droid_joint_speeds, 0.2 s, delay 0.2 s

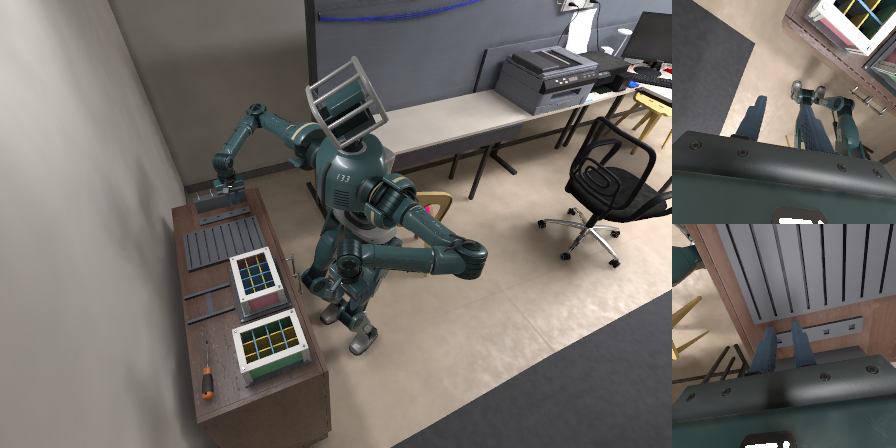R joints 94 91 -101 124 86 -83 -37, 327 -391 950, 1 1 -100, 94 -34 0, 20. L joints 138 75 -125 123 -74 94 -136, 349 330 1078, 0 0 -100, 0 -100 0, 44. Torso joints 419. Base. Camera 741 727 1975, -46 -52 -72, -75 67 -1

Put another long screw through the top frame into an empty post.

[0.28, 0.35, -0.19, -0.47, 0.02, -0.09, -0.82, 0.82, 0.01, 0.00, 0.00, 0.00, 0.01, 0.01, 0.00, 0.60, -0.003, 0.000, 0.000, 0.00]
